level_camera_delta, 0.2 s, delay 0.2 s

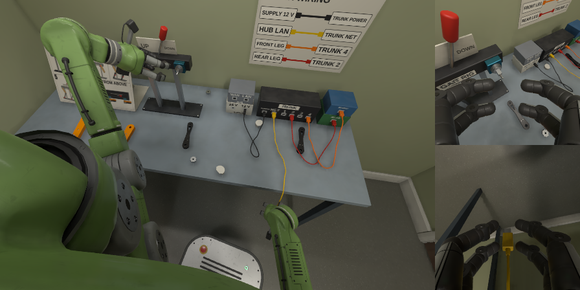R 246 863 197, 18 94 30, -90 3 44, 22, tips 18 -19 146, 18 19 147, -18 19 146, -18 -20 146. L -185 381 546, 53 64 56, 73 0 -68, 32, tips 18 24 130, 18 -24 131, -18 -24 131, -18 23 131. Base. Camera 1486, 0 84 54, 100 0 0

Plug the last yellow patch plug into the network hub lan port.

R500500500500500500487t500506500i500492500m500492500r500506500 L500500500500500500501t500500500i500500500m500500500r500500500 B500500500
